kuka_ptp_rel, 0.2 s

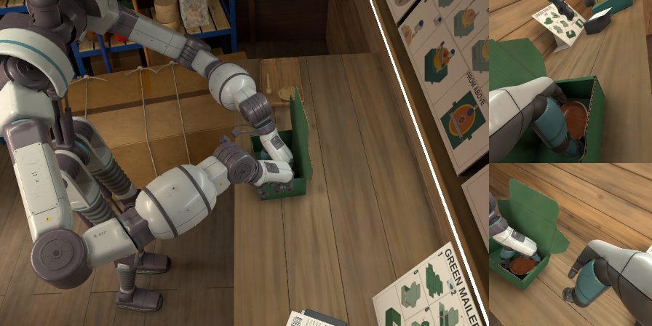R joints 52 61 -48 111 64 -59 27, 649 -260 187, -5 16 -99, 95 33 0, 12, tips 21 35 153, 23 81 154, 8 54 93. L joints 50 25 -61 97 37 -61 19, 657 -60 22, 0 -1 -100, -76 65 0, 62, tips 21 -2 153, 21 -114 155, 9 -55 79. Torso joints 561. Base. Camera 693 -1173 1278, -9 68 -73, 100 7 -5

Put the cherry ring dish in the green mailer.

R: GRIP(11.3)
L: PTP_REL {A1 0.03, A2 0.04, A3 0.03, A4 0.14, A5 0.04, A6 -0.13, A7 0.05}
L: GRIP(62.2)
L: SET_thumb({thumb_x -0.1, thumb_y 1.5, thumb_z 0.3})
L: SET_index({index_x -0.1, index_y -1.3, index_z -0.4})
